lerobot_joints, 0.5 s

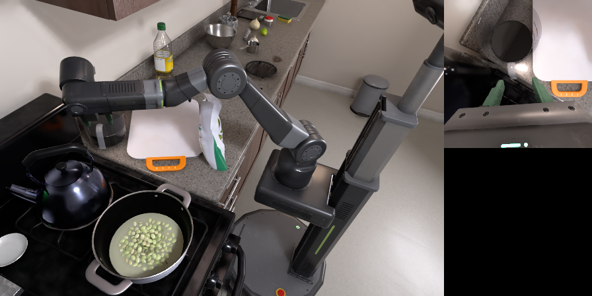R joints -38 55 34 -21 92 91, 686 303 1092, 20 -30 -93, -81 -58 1, 56. Torso joints 450. Camera 89 822 1685, 23 -69 -69, -92 -39 8
{"j1.pos": -37.5, "j2.pos": 54.7, "j3.pos": 33.9, "j4.pos": -21.2, "j5.pos": 92.5, "j6.pos": 91.2, "grip.pos": 51, "t1.pos": 450.0}

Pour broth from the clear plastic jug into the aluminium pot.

{"j1.pos": -38.0, "j2.pos": 59.0, "j3.pos": 30.9, "j4.pos": -26.2, "j5.pos": 91.5, "j6.pos": 92.2, "grip.pos": 51, "t1.pos": 450.0}
